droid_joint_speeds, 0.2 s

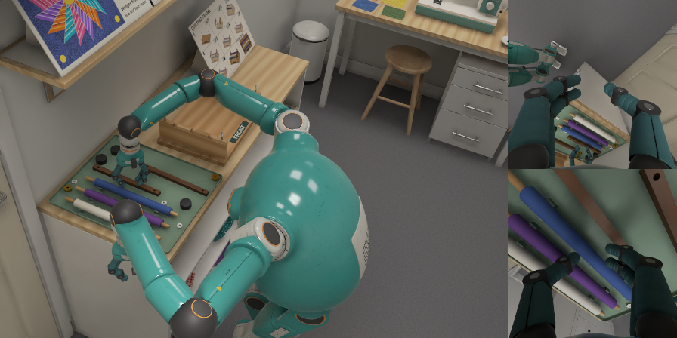R joints 109 48 -87 85 -83 76 19, 559 -92 66, 5 4 -100, -75 -66 -6, 38, tips 0 -28 145, 12 27 147, -12 27 146. L joints 149 108 -113 128 -68 92 76, 348 340 217, 0 0 -100, 87 50 -1, 33, tips 0 26 145, 12 -25 146, -12 -25 146. Torso joints 430. Base. Camera -52 1061 1403, 12 -70 -70, -96 -25 8

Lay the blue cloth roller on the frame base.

[-0.07, 0.04, 0.13, 0.09, 0.00, -0.06, -1.25, 0.70, 0.000, 0.000, 0.000, 0.000, 0.000, 0.000, 0.000, 0.000, 0.000, 0.00, 0.00, 0.00, 0.00, 0.00, 0.00, 0.00, 0.73, 0.000, 0.000, 0.000, 0.000, 0.000, 0.000, 0.000, 0.000, 0.000, 0.000, 0.000, 0.000, 0.00]
